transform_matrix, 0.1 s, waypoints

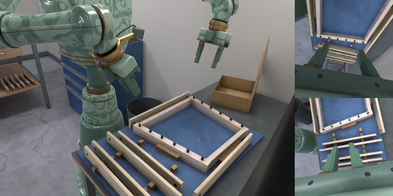R 484 -223 339, 3 50 -87, 100 -7 -1, 24. L 512 146 328, -3 -34 -94, 100 -7 -1, 64. Base. Camera 857 -587 605, -57 66 -49, 75 66 2
right matrix: 0.068 0.997 0.032 0.484 0.864 -0.075 0.498 -0.223 0.499 -0.006 -0.867 0.339; gripper: 0.024
left matrix: 0.065 0.997 -0.029 0.512 0.937 -0.072 -0.341 0.146 -0.343 -0.005 -0.939 0.328; gripper: 0.064
base: 0.000 0.000 0.000

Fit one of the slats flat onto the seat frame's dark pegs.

right matrix: 0.068 0.997 0.032 0.483 0.864 -0.075 0.498 -0.223 0.499 -0.006 -0.867 0.340
left matrix: 0.065 0.998 -0.026 0.511 0.938 -0.070 -0.338 0.146 -0.339 -0.002 -0.941 0.329
base: 0.009 0.011 -0.030
